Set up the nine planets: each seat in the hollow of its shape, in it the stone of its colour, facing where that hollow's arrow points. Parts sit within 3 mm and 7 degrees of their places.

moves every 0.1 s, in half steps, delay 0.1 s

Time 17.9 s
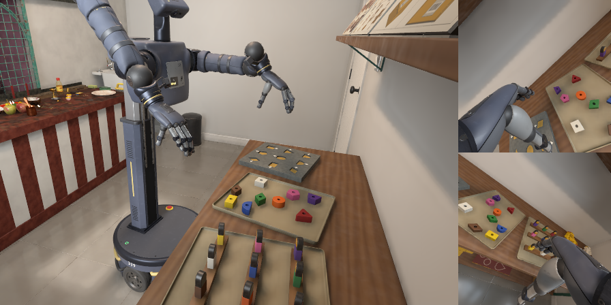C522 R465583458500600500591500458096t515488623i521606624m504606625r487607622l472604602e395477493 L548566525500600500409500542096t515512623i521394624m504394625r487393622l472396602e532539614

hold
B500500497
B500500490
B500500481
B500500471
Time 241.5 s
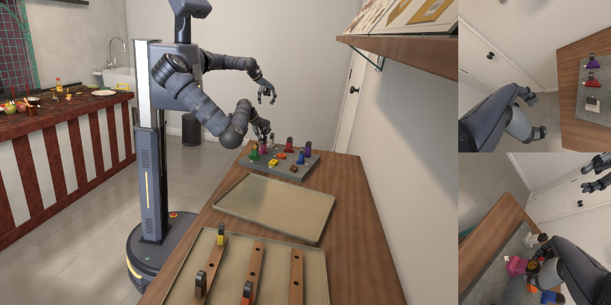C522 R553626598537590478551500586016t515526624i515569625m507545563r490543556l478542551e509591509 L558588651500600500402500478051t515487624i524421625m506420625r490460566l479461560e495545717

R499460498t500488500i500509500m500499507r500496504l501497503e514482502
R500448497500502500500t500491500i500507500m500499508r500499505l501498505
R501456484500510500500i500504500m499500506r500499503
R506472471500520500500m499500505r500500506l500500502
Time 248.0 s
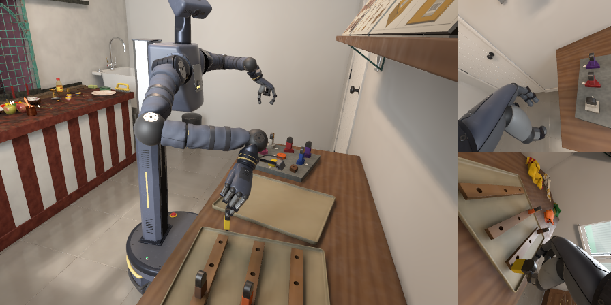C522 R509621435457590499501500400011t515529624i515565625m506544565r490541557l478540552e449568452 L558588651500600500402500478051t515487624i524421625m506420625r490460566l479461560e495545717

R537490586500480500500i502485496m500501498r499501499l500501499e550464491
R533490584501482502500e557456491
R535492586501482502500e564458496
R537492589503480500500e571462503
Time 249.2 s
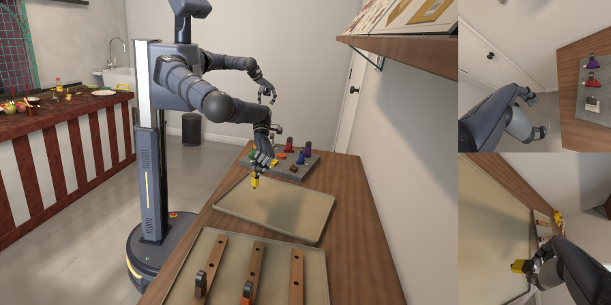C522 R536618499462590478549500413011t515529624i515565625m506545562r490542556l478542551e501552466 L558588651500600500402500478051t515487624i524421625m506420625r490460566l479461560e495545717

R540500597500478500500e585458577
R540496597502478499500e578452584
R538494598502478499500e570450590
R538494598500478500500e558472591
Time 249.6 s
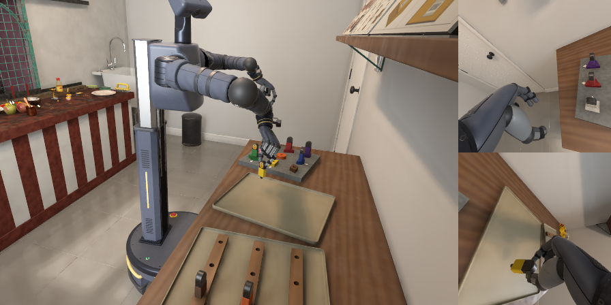C522 R545618520466590472563500422011t515529624i515565625m506545562r490542556l478542551e519541485 L558588651500600500402500478051t515487624i524421625m506420625r490460566l479461560e495545717

R539494595500478500500e544490582
R539494595503478500500
R540492597502478499500
R537494596500478500500
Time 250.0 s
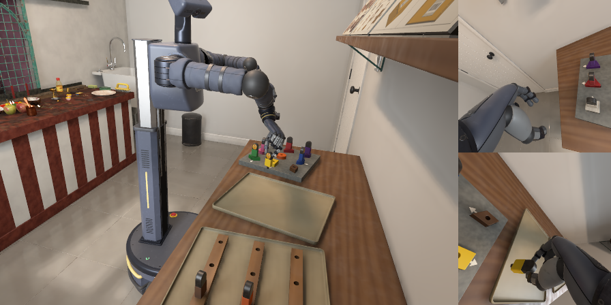C522 R553617539470590468574500432011t515529624i515565625m506545562r490542556l478542551e526541499 L558588651500600500402500478051t515487624i524421625m506420625r490460566l479461560e495545717

R536494595500478500500e520498579
R535496586502480499500e515498576
R528496571502484499500e509506560
R519502548502488499500e503520535
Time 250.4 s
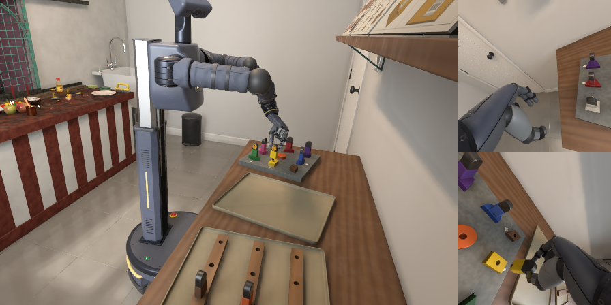C522 R562615561476590463584500446011t515529624i515565625m506545562r490542556l478542551e531542520 L558588651500600500402500478051t515487624i524421625m506420625r490460566l479461560e495545717

R510510525e500526517
R504512509e499522506
R500510503e498520497
R500506500500498500500e498520497
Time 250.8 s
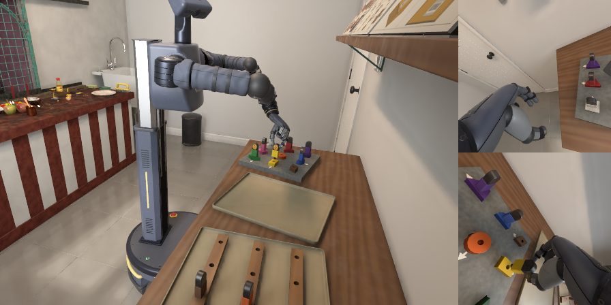C522 R563618564477590463585500448011t515529624i515565625m506545562r490542556l478542551e531546522 L558588651500600500402500478051t515487624i524421625m506420625r490460566l479461560e495545717

Re499508498
hold
hold
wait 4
R496500498502500499500
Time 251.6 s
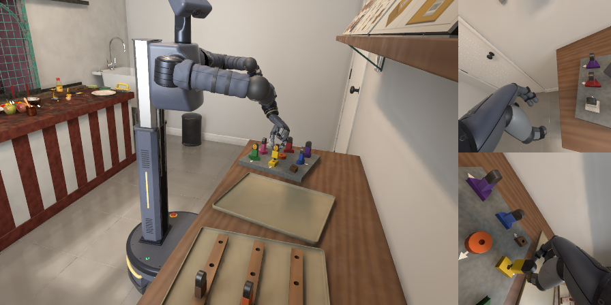C522 R563618564477590462586500449011t515529624i515565625m506545562r490542556l478542551e530548522 L558588651500600500402500478051t515487624i524421625m506420625r490460566l479461560e495545717

R493502497
R494506499502500499500
R497510500
R499512498
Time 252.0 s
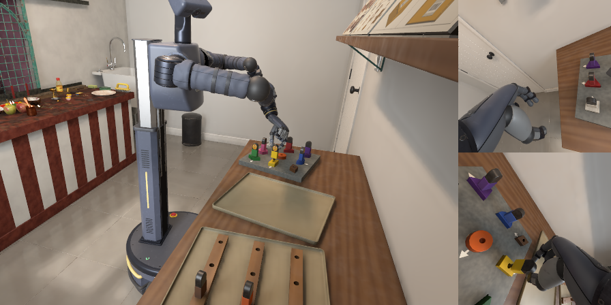C522 R562619564478590463586500449011t515529624i515565625m506545562r490542556l478542551e530548521 L558588651500600500402500478051t515487624i524421625m506420625r490460566l479461560e495545717

R499512498
R500510500
R500510500
R500510500
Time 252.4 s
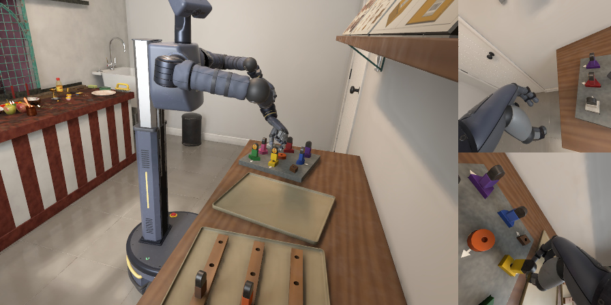C522 R562622564478590463586500449011t515529624i515565625m506545562r490542556l478542551e530550521 L558588651500600500402500478051t515487624i524421625m506420625r490460566l479461560e495545717

R500510500
R500508500
R498506501
hold
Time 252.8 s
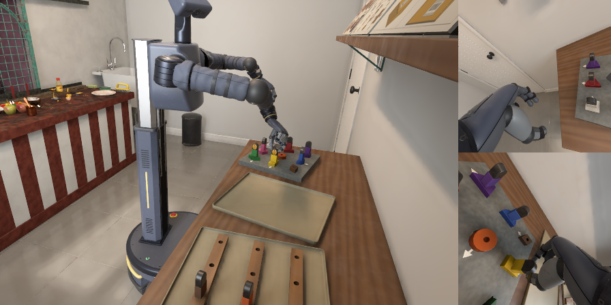C522 R562623564478590463586500449011t514529624i515565625m506545562r490542556l478542551e530551522 L558588651500600500402500478051t515487624i524421625m506420625r490460566l479461560e495545717

hold
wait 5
Rt500507498i501493498
R500502497t500501500i500499500
Rt500499500i500502500
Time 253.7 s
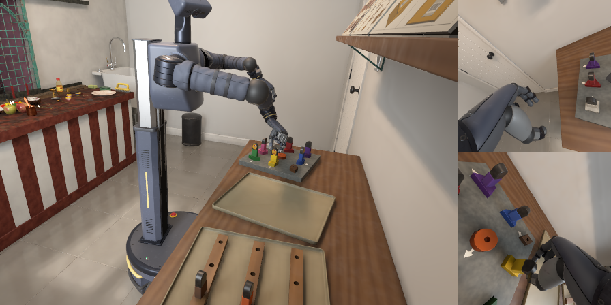C522 R562623564478590463586500449012t514527624i515565625m506545563r490542556l478542551e530551522 L558588651500600500402500478051t515487624i524421625m506420625r490460566l479461560e495545717

R499498498t500498500i500503500
R499490498t500497500i500504500
R499476498t500492500i500507500m500499503r500499502l500499501
R499464498t501492500i500508500m500499506r501497503l501497503
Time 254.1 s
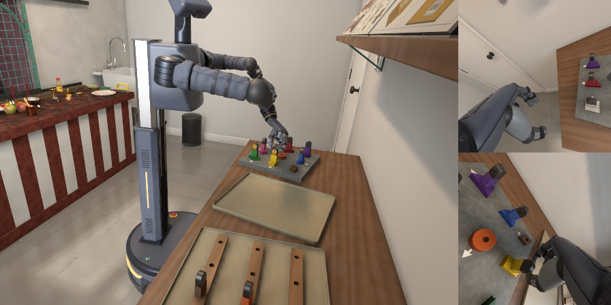C522 R562621564478590464586500449019t514524624i515570625m506544563r490542556l478541551e530550521 L558588651500600500402500478051t515487624i524421625m506420625r490460566l479461560e495545717

R498460494r500499506l501498505
R495468479502500499500m500500506r500500504l501499503e499476471
R492478459m500500506r500500503l500500502e496478456
R485484432r500500502l500500502e489478434
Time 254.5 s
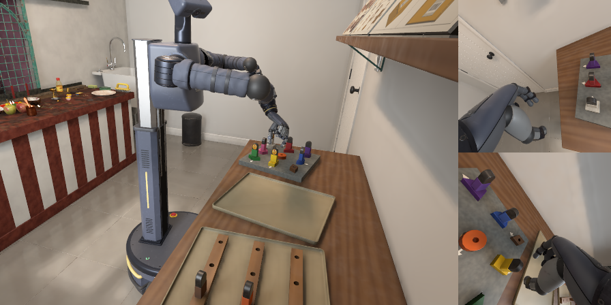C522 R562614561479591464586500449027t515518624i515576625m506543570r490540562l479539555e530546518 L558588651500600500402500478051t515487624i524421625m506420625r490460566l479461560e495545717

R481484412500498500500m500500503r500500502e482474417
R478480405503498500500r500500502e476452411
R479476402503498500500r500500502l501500502e466444408
R478482400502498499500r500500502e457464405
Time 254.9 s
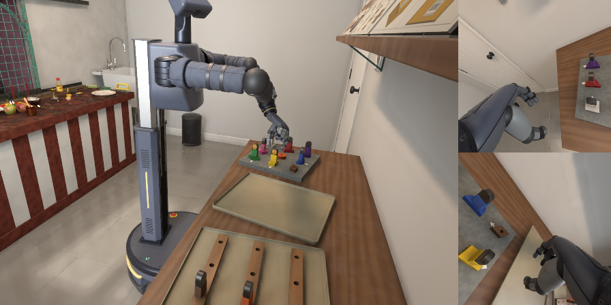C522 R557610539480591465587500450027t515517624i515576625m506543574r490540564l478539558e524536495 L558588651500600500402500478051t515487624i524421625m506420625r490460566l479461560e495545717

R478494400r500500502e451484412
R480498411500498500500l500500501e450486420
R485498427e457490440
R489500454500500500500e470496462
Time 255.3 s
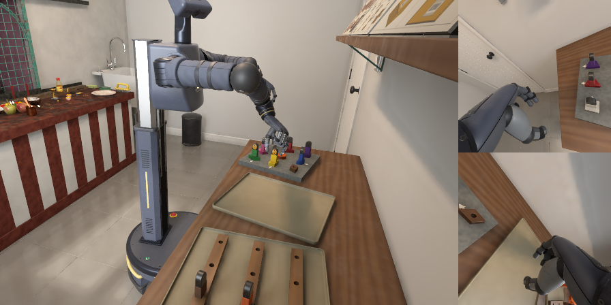C522 R553609521481592466587500451027t515517624i515576625m506543574r490540566l479539559e516533481 L558588651500600500402500478051t515487624i524421625m506420625r490460566l479461560e495545717

R494500475e483498480
R499498491500500500500
R500500497
hold
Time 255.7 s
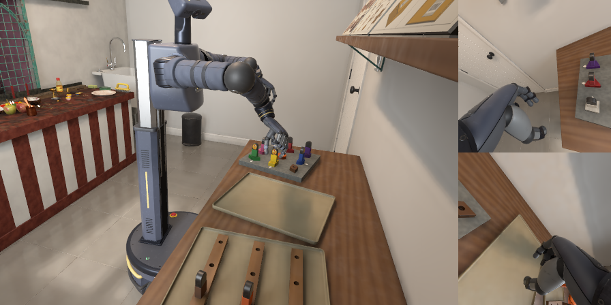C522 R552609516481592466587500451027t515517624i515576625m506543574r490540566l479539559e511532475 L558588651500600500402500478051t515487624i524421625m506420625r490460566l479461560e495546717

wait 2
Rt500497501i501504501m500500505
Rt500488501i501514501m499505522
Rt500478500i505520501m499528544
Rt500476498i506523498m500552544
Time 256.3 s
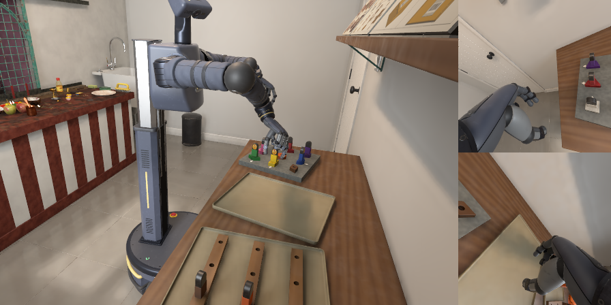C522 R552609516481592466587500451048t515506626i517590627m505548599r490540566l479539559e511533475 L558588651500600500402500478051t515487624i524421625m506420625r490460566l479461560e495546717

Rt500481498i506515498m501552527
Ri504509498m502537507
Rm501518500
hold
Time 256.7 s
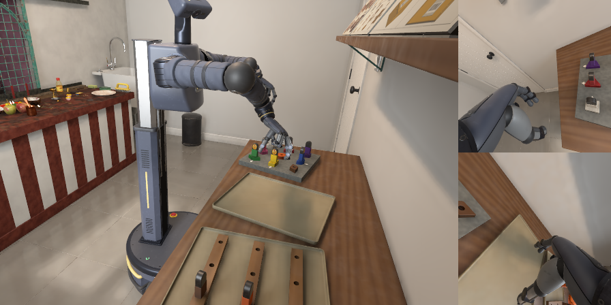C522 R552609516481592466587500451096t515488623i523606624m506603625r490540566l479539559e511533475 L558588651500600500402500478051t515487624i524421625m506420625r490460566l479461560e495546717

Ri501500500
R499500498t500509502i501496501m500495500
R496500488t500517502i500488501m500488500
R493500470i500487501m500488500
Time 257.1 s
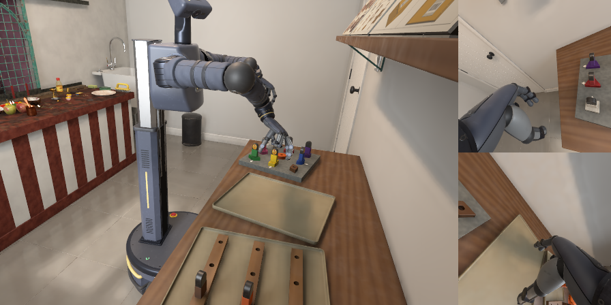C522 R552609515481592466587500451096t515492624i524603625m506603625r490540566l479539559e511533475 L558588651500600500402500478051t515487624i524421625m506420625r490460566l479461560e495546717

R488498445502498499500t500511500i500489500m500488500
R482500420t500509500i500489500m500488500e436488438
R477500403502498499500t500510500i500489500m500488500
R475500397502498499500t500511500i500489500m500488500
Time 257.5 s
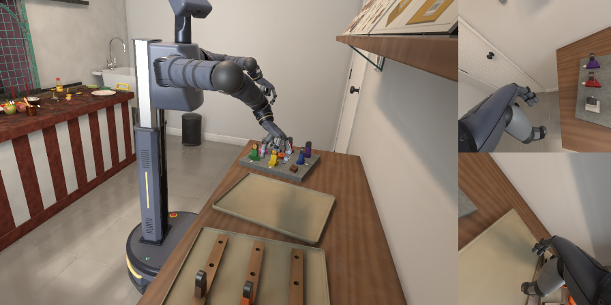C522 R548609498482592466588500452060t515510625i524584626m506585625r490540566l479539559e498531462 L558588651500600500402500478051t515487624i524421625m506420625r490460566l479461560e495545717

R476500394502498499500t500509500i500490500m500489500
R477500393502498499500t500501500i500499500m500498500
R476500394t500507499i500496499m500496499r500501498l500500498
R475500393502500499500t500499500i500499500m500499500r500501500l501500500
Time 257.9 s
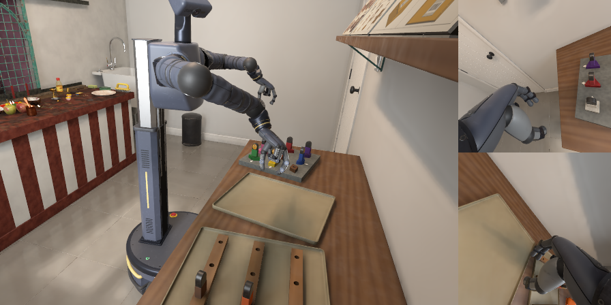C522 R543609475483593468589500454045t515517625i524577626m506577625r490540566l479539559e475533450 L558588651500600500402500478051t515487624i524421625m506420625r490460566l479461560e495545717

R475500393503498498500t500505499i500495499m500496499r500500499
R475500393t500501500i500498500m500499500r500500501l500500501
R478504393502498499500t500506499i500498500m500498500
R477510396502498499500t500499500i500500501m500500501
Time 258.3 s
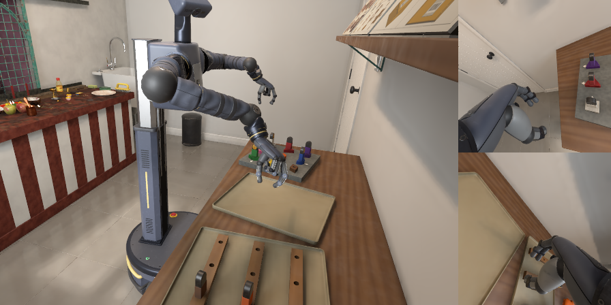C522 R538609451484594469589501455038t515521624i524574625m506574625r490540566l479539559e453536446 L558588651500600500402500478051t515487624i524421625m506420625r490460566l479461560e495545717

R475520397
R477530399502498499500
R478528398
R476518394500498497500
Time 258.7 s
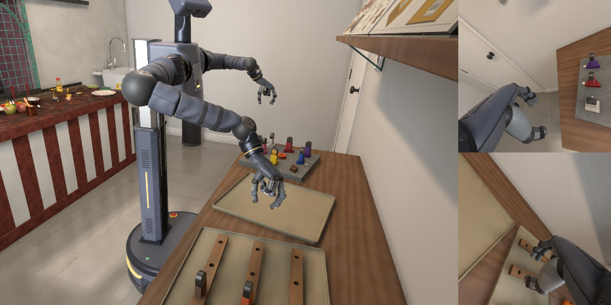C522 R533615428484594470590501456039t515520624i524574626m506574626r490541566l479539559e443539446 L558588651500600500402500478051t515487624i524421625m506420625r490460566l479461560e495545717

R476510394500498497500
R476506394502498499500
R476506394502498499500
R476506394
